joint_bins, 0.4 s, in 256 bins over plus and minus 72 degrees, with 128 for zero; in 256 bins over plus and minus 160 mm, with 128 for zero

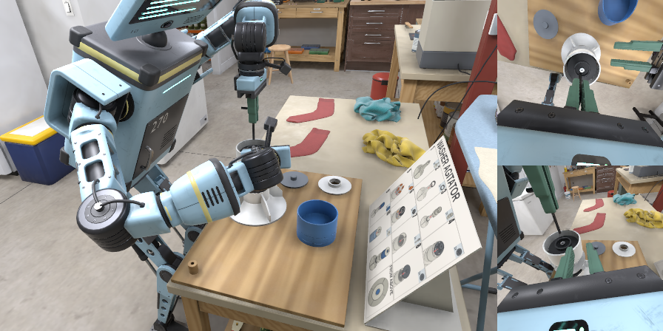R joints 83 50 -54 98 -44 69 -74, 480 -130 1013, -20 93 -31, 97 23 8, 24. L joints 148 3 -101 90 -58 81 82, 420 -62 1072, -1 -1 -100, 1 -100 1, 6. Torso joints 407. Camera 697 -890 1443, -29 81 -51, 95 31 -5

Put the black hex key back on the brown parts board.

99 140 139 158 142 91 124 55 128 128 128 128 128 128 128 0 128
